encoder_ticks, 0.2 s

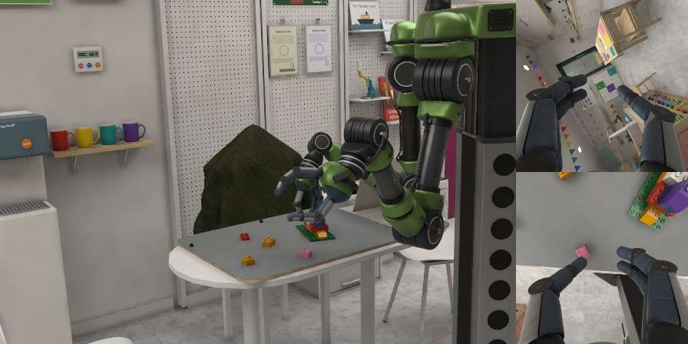R joints 5 -10 132 29 -94 138, 409 -201 877, -1 -2 -100, -70 -71 2, 43, tips 0 -31 145, 12 29 146, -12 29 147. L joints 46 12 135 0 -107 -45, 491 550 1112, 91 28 -29, -39 38 -84, 43, tips 0 30 145, 12 -29 146, -12 -29 146. Torso joints 589. Base. Camera 512 1730 1422, 3 -98 -20, -100 -2 -4
2109,1931,3549,2374,980,3622,43,0,-31,145,12,29,146,-12,29,147,2570,2184,3584,2050,835,1533,43,0,30,145,12,-29,146,-12,-29,146,589,0,0,2048

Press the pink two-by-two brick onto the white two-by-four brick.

2032,1946,3468,2409,1015,3551,43,0,-30,145,12,29,146,-12,29,146,2570,2183,3584,2051,835,1532,43,0,30,146,12,-30,146,-12,-30,146,589,0,0,2048
